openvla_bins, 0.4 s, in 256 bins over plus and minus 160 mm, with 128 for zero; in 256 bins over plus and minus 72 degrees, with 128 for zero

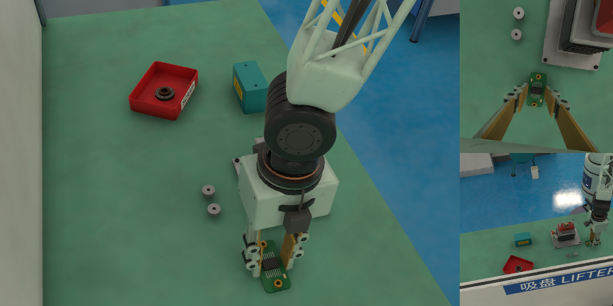R 72 185 800, -4 69 73, 96 -17 21, 47. Base. Camera 732, 3 -68 -73

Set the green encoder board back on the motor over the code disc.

130 101 101 128 128 128 60 128 128 128
